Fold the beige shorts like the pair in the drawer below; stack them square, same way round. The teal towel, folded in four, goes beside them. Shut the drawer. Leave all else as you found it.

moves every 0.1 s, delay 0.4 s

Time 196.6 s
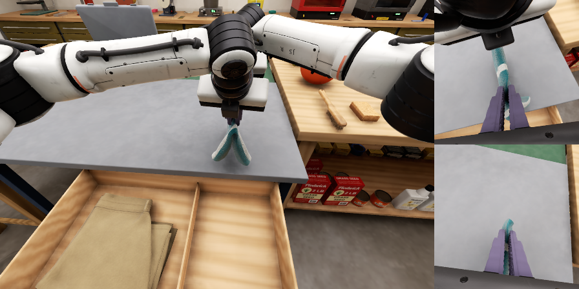C543 R520571393501582557600500499008e566519294 L517571354510584554598500482009e436523307 E506543

R508498465496501495500 L508497464496500496500
R509498466496501495500 L507498465495500496500
R509498466496501495500 L508498465495501496500
R509498465496500495500 L508498465496501496500
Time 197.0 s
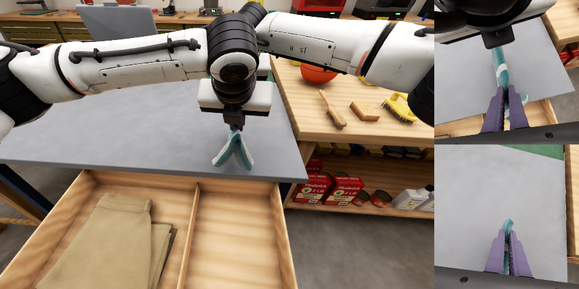C543 R523571383504584555600496499008e573515293 L519571344514585551598495482009e436524307 E506543

R510497466496500495500 L508498465496500496500
R509497466496501495500 L508498465495500497500
R509499466496501494500 L508499465495501496500
R510508467495501493500 L509507466495501495500e503504501
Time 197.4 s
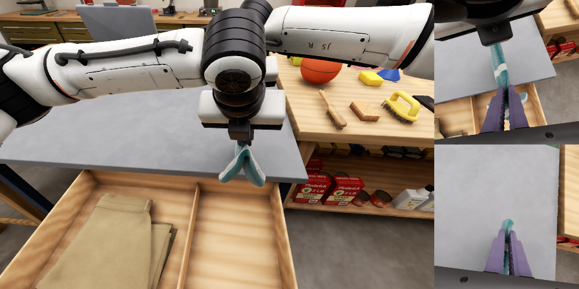C543 R526570367510586550599489499008e581509290 L523570328519586546598488482008e436524307 E506543

R510516468494502492500 L509516468494501494500e501509501
R510520469494502491500 L510520468494502493500
R510520469494502491500 L510520468494502492500
R510520469494502491500 L510519468493502492500
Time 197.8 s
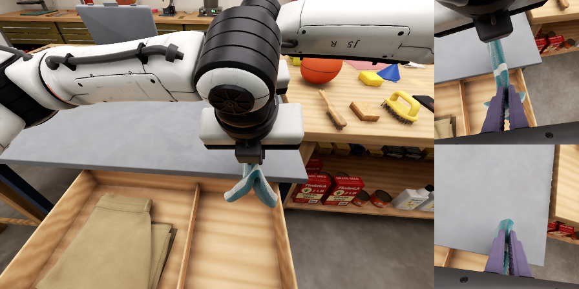C543 R530571352517588545598482499008e585506288 L526570313525588541597481482008e439525307 E506543

R510520469494501491500e494500502 L510519468493502493500
R510520469494501491500e493500502 L510519468494502493500
R510520471495502492500 L509520470494502493500
R509523482496502493500 L508523480496501494500
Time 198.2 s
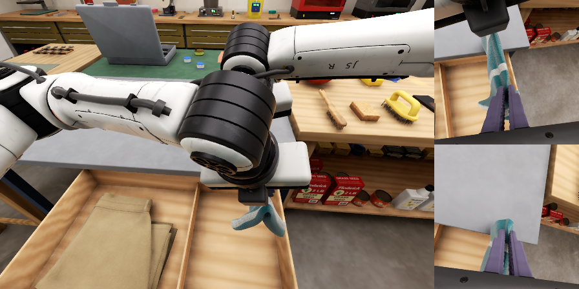C543 R534579338529589536595470499008e584507288 L531579299536588532593469482008e439532308 E506543

R508527493498500494500 L507526491498500495500
R507529498500500494500 L507528496499501495500
R506528499500500495500 L506529497499501495500
R506528499500500495500 L505529497499500495500
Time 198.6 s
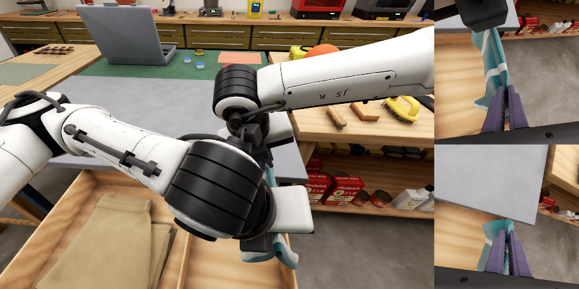C543 R538589326539587529591459499008e582508290 L535588287544586526589459483008e441542307 E506543

R506529500500500495500 L506529498499500496500e493522494
R506529500500500495500 L506529498499501496500e493520493
R506526500500499495500 L506527497499501495500e492520492
R504516500 L503516498
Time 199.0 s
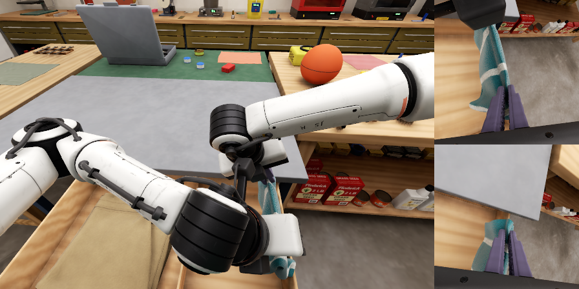C543 R541601325545585528588453500008e578515292 L538601286551583525586452483008e438553305 E506543

R501505501
L500501500
hold
hold
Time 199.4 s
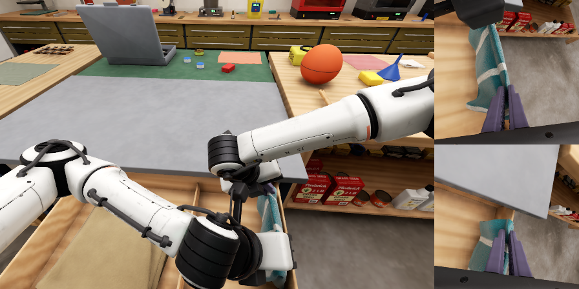C543 R543612324550582527585448501008e575521294 L540611285555580524583447483008e436560302 E506543

hold
hold
hold
hold
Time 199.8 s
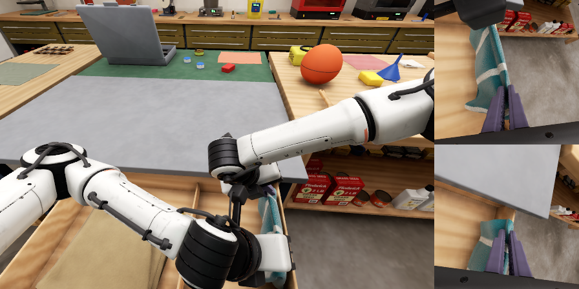C543 R543612324550582527585448501008e575521294 L540612285555580524583447483008e436561302 E506543

hold
hold
hold
hold
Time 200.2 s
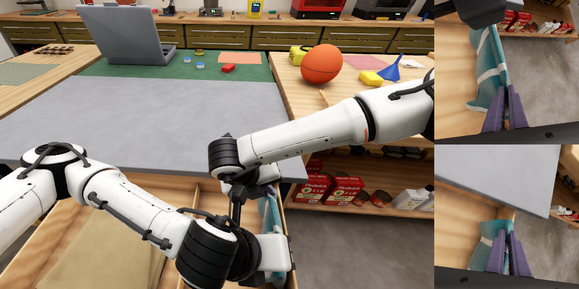C543 R543612324550582527585448501008e575521294 L540612285555580524583447483008e436561302 E506543

hold
hold
hold
hold
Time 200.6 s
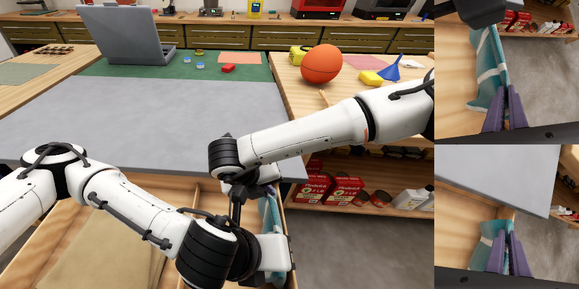C543 R543612324550582527585448501008e575521294 L540612285555580524583447483008e436561302 E506543

hold
hold
hold
hold
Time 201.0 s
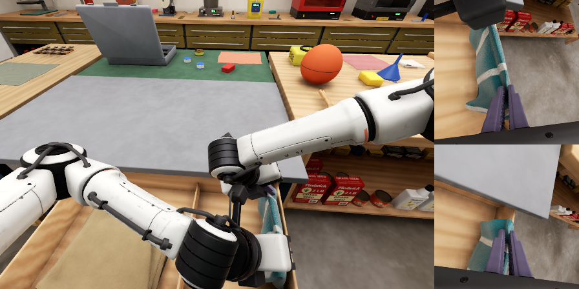C543 R543612324550582527585448501008e575521294 L540612285555580524583447483008e436561302 E506543

hold
hold
hold
hold
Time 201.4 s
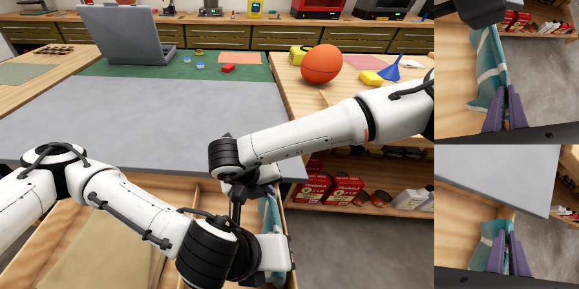C543 R543612324550582527585448501008e575521294 L540612285555580524583447483008e436561302 E506543

hold
hold
hold
hold
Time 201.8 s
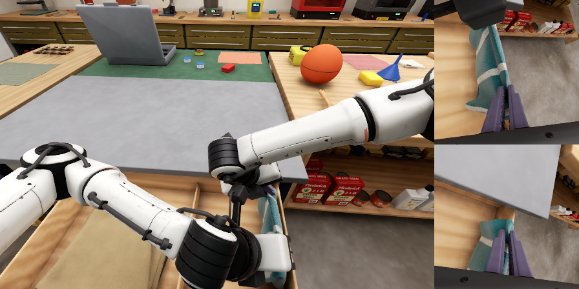C543 R543612324550582527585448501008e575521294 L540612285555580524583447483008e436561302 E506543

R504481502501500499500 L503482500
R507463502 L506465500
R508457501 L507460499e513474509
R510459501 L509462499
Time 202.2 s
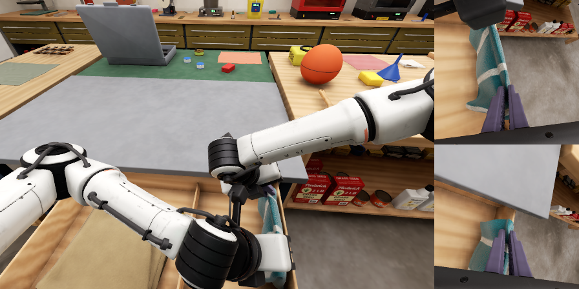C543 R543612324550582527585448501008e575521294 L540612285555580524583447483008e436561302 E506543

R514470501501500498500 L514471499
R519481501 L519482498
R522485500 L521486498
R523487500 L522488498
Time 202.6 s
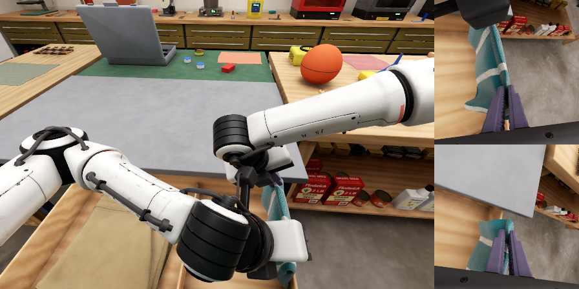C543 R547596324550582528585448500008e581511291 L543596285555580524583447483008e441551306 E506543

R523492500 L524493498
R525499500e520494490 L525499497
R526501500 L525501497
R523502500 L522503498
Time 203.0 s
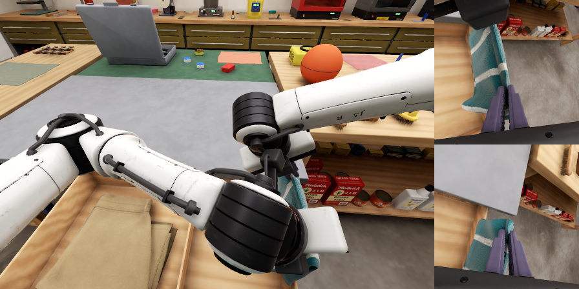C543 R556589323551582528585447500008e590507287 L552589284555580524583447483008e451548306 E506543

R510510501 L510510498
R496517502500499498500 L496518500500500499500e492508500
R489520503 L489521501499500498500
R487521504501500498500 L486521501
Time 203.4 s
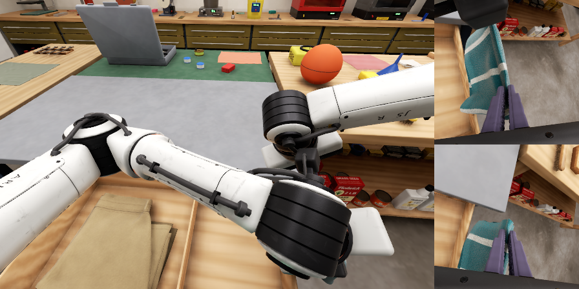C543 R566589322551582528585447500008e598506282 L563589283555580524583447483008e461548305 E506543

R483520504 L482520501499501499500
R477518504 L477519501
R474517504500499498500 L474518502500500499500
R474517505 L474518502500500499500e469509498
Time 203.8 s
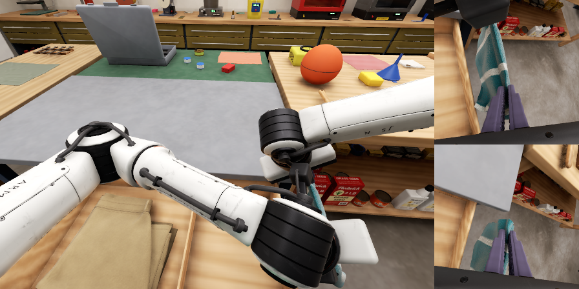C543 R563598323552581527584446500008e593511287 L559598284556579524583446484008e457553305 E506543

R474517505 L474518502e468506498
R474517504 L474518502e469507496
R474517504 L474518501e469508494
R476515505 L476516501e471505494
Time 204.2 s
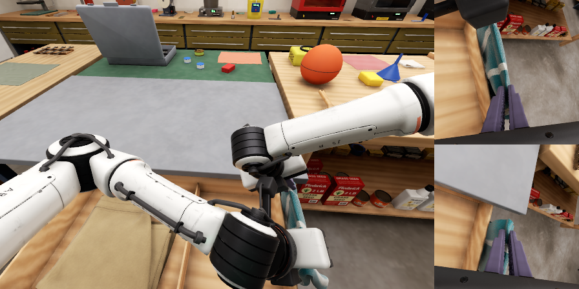C543 R553606324554580527583444501008e582517292 L549606285558578524582444484008e444558304 E506543

R485509504 L484510501
L494504500
R499500502
hold
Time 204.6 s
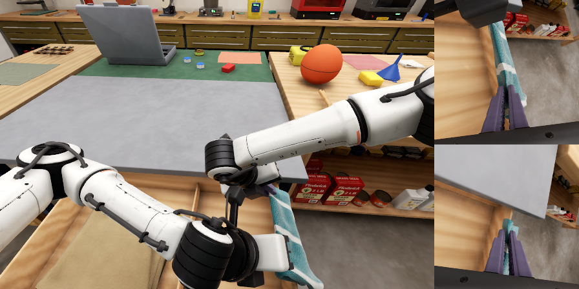C543 R542613325554580527583444501008e571524295 L538613286558578524581444484008e431561302 E506543

hold
hold
hold
hold
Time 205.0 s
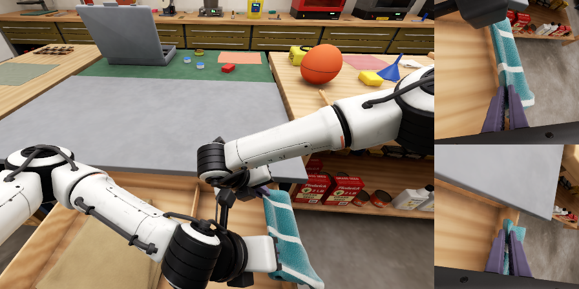C543 R540614325553580527583444501008e570525295 L537614286558578524581444484008e430561301 E506543

hold
hold
hold
hold
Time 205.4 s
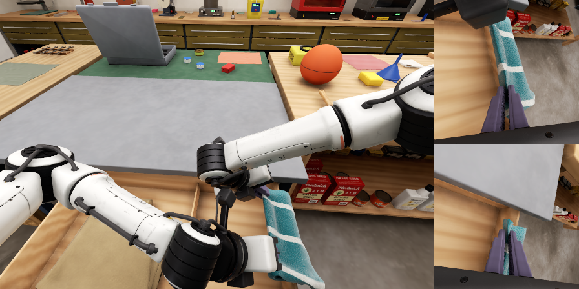C543 R540614325553580527583444501008e570525295 L537614286558578524581444484008e430561301 E506543

hold
hold
hold
hold
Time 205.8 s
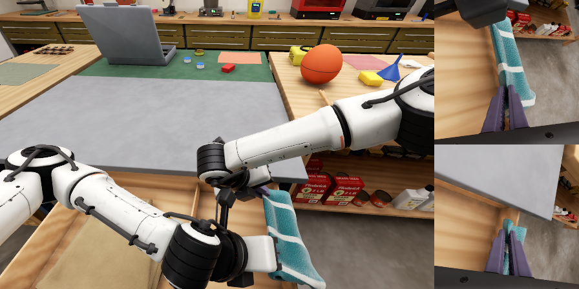C543 R540614325553580527583444501008e570525295 L537614286558578524582444484008e430561301 E506543

hold
hold
hold
hold
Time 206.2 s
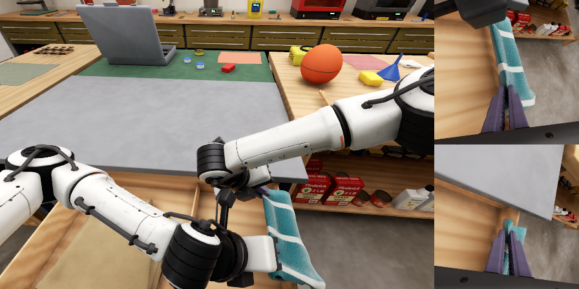C543 R540614325553580527583444501008e570525295 L537614286558578524581444484008e430561301 E506543

hold
hold
hold
hold
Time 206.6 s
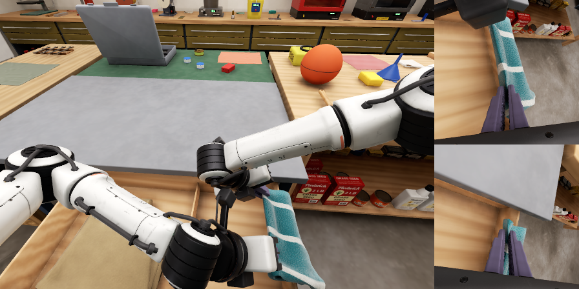C543 R540614325553580527583444501008e570525295 L537614286558578524581444484008e430561301 E506543

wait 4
Re503510501
Re509520501
Re510525500 Le499501500
R500500503e508526500 Le498501500
R494507503e497519500 L492508500
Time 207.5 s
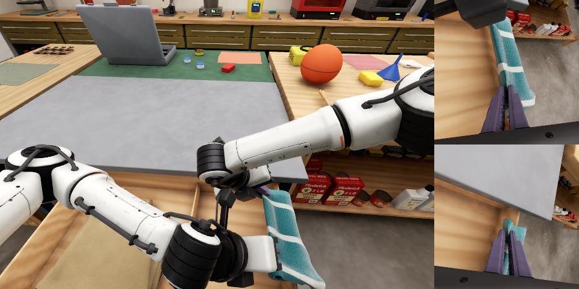C543 R540614325553580527583444501008e570526295 L537614286558578524581444484008e430561301 E506543

R486517503e483515501 L484519500
R480522504e475514501 L479524500499501500500
R479524504 L478525500
R479521504502499500500 L479522500500501501500
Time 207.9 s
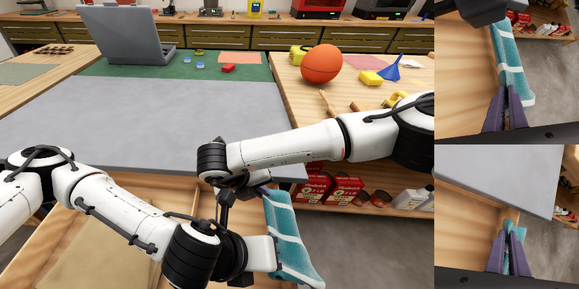C543 R540615325553580527583444501008e573536295 L536615286558578524581444484008e428562301 E506543

R480519504503499501500 L479520500e480501490
R480518504 L479519500500500501500e481500491
R480518504502499501500 L479519500500500502500
R480517504502498502500 L479518500501500503500
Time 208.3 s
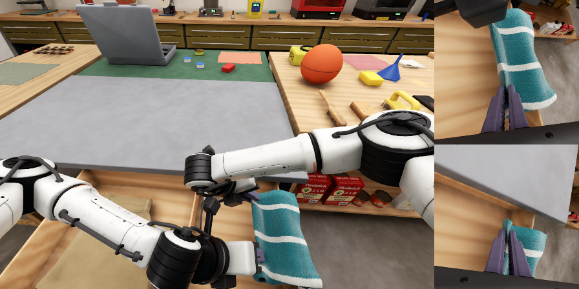C543 R532624325554580527583444501008e563543295 L528624286558578524581444484008e418566295 E506543

R481515505503498504500e489513496 L479516501501500504500
R481514504503499504500e491514495 L479516501501500505500
R480514504502499505500 L479516501501500505500
R482512505502499505500 L481515501500499504500
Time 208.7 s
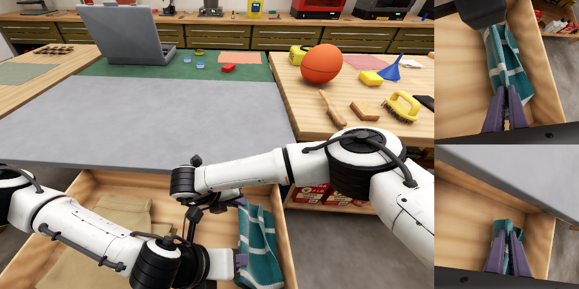C543 R523632326552580529584446500008e555548293 L519632287556579525583446483008e410566291 E506543

R485510505503499504500 L484512501500499504500
R487509504503499504500 L486510500501500505500
R488509504502499504500 L486510500501500504500
R489507504 L487509500500500503500
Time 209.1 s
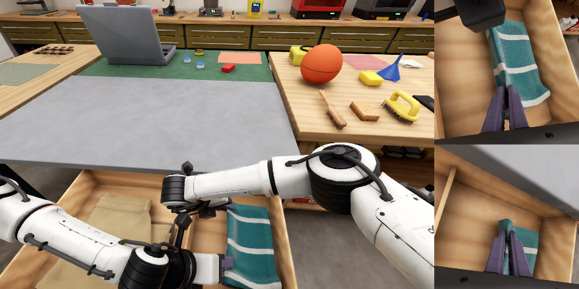C543 R515639327547583531587451500008e550554292 L511639288552581528586451483008e405567288 E506543

R490505503502500502500 L489507500500500503500
R492505503502500503500 L490506500e497495500
R492505504 L491506500500501502500e496495500
R494503504 L493505500
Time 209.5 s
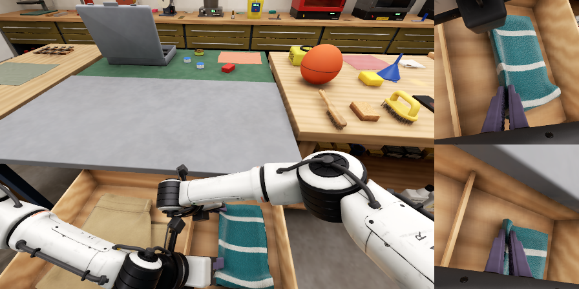C543 R509643327543584533589455500008e547556290 L505643288548583529588455483008e403567286 E506543

L495503500499500502500
hold
hold
R499502502500499502524 L497503499499500501524
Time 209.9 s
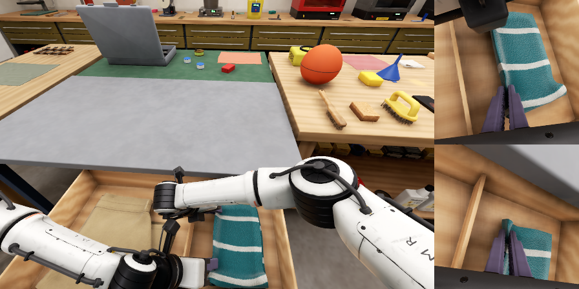C543 R506645328541584534590456499008e544557289 L502645289547583530589457482008e401566286 E506543

hold
hold
R498503502 L497503499499501502500
R499503502501500502500 L497503500
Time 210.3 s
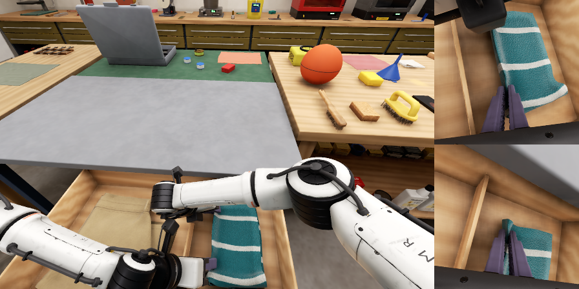C543 R506645328541585534590456500008e545557289 L502645289546583530589457483008e401566286 E506543

R499501500500499502500
hold
R499498500500500501500 L498499502
R495487499499501502500 L495488501499500501500
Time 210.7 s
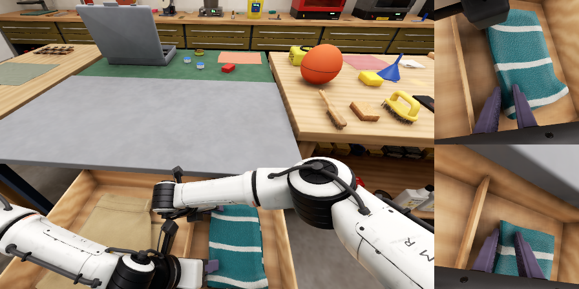C543 R505645328540585534591457500032e545557289 L501645288546584529589458483032e401566286 E506543

R492474499498501503500 L491475501498501501500
R495464500498501505500 L491465505498501504500
R502460500497501507500 L494461508497501506500e504466516
R516462500496501509500 L499465509497502507500e510467519
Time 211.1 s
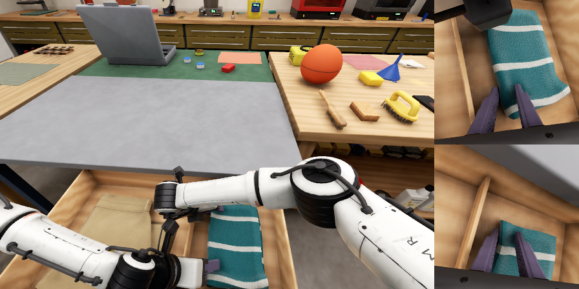C543 R505644328538586534591459500032e547556290 L500645288545585529589458483032e400564286 E506543

R530465501495501511500 L503472509498501506500e513474517
R536467500495502511500 L504475509498501505500
R537467500495502511500 L504475510498501505500
R536466500495501511500 L504475510499500505500
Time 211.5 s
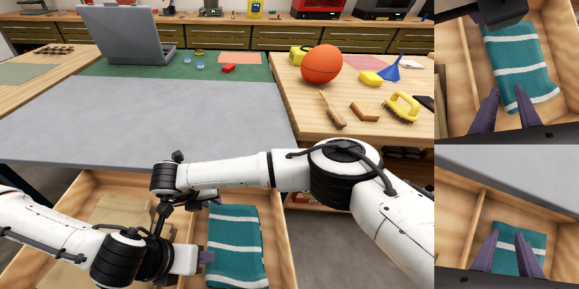C543 R504628328530590530595468501032e558546294 L497629291540588525591463483032e400550291 E506543

R534468500496501510500 L504477508499500505500
R521481500498501506500 L502486505499501503500
hold
R499501500499500499500
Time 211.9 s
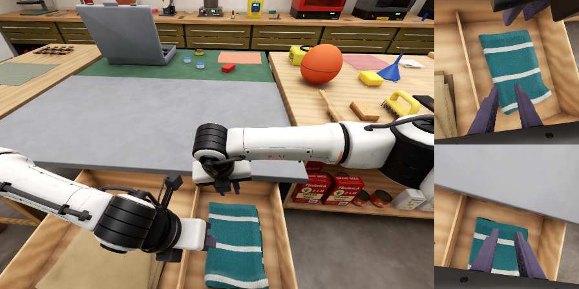C543 R520613328514596524599485500032e586539293 L499617295533592521594470482032e405541297 E506543

R500501500
hold
hold
hold
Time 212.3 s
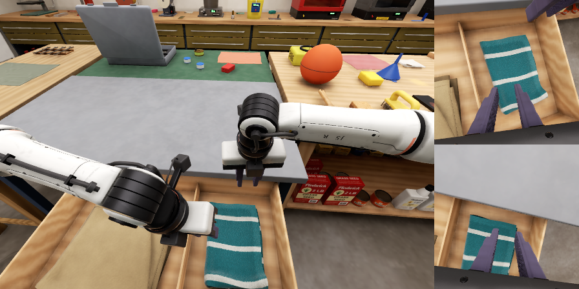C543 R527606328506598521600493500032e594537290 L500612296530593520595474482032e407537298 E506543

E500509
E500531
E500558
E500574
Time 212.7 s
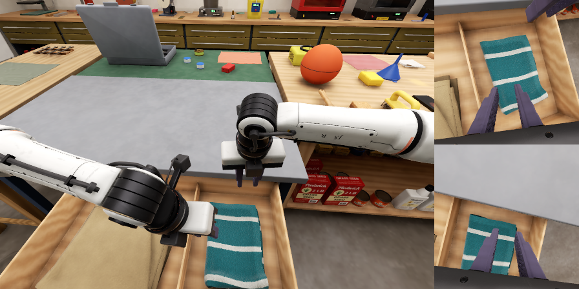C543 R527606328507598520600493500032e594537290 L500612296530593520595473482032e407538298 E506543

E500568
hold
hold
hold
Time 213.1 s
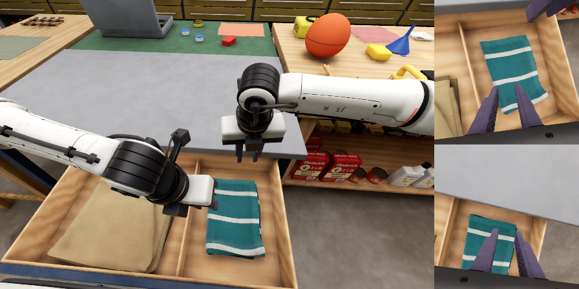C554 R527602331507598520600493500032e594533293 L500608300530593520595473482032e407534301 E506554

hold
hold
hold
hold
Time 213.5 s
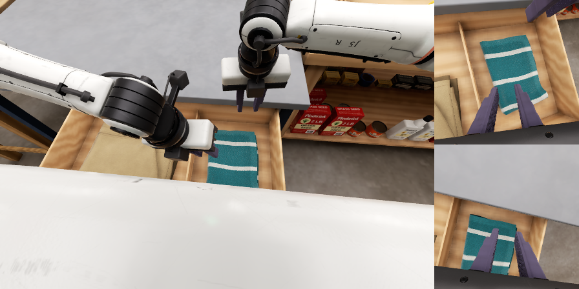C563 R527600334507598520600493500032e594531296 L500606303530593520595473481032e407531304 E506563

B498500500
B491500500
B479500500
B466500500
B455500501
B447500501
B442500500
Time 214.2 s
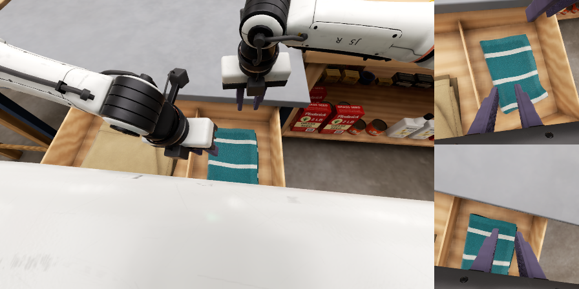C563 R527600334507598520600493500032e593531294 L500606302530593520595473482032e407531302 E506563

B439500500
B439500501
B443500501
B449500500
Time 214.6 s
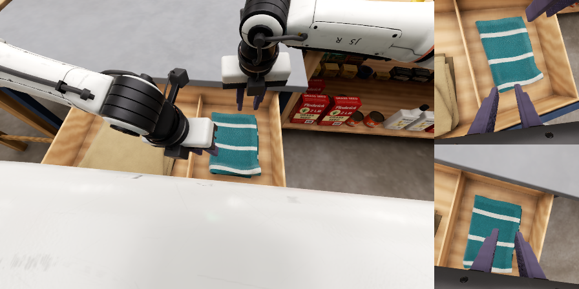C563 R527600334507598520600493500032e593531293 L500606303530593520595473481032e407531301 E506563

B457500500
B468500500
B480500500
hold
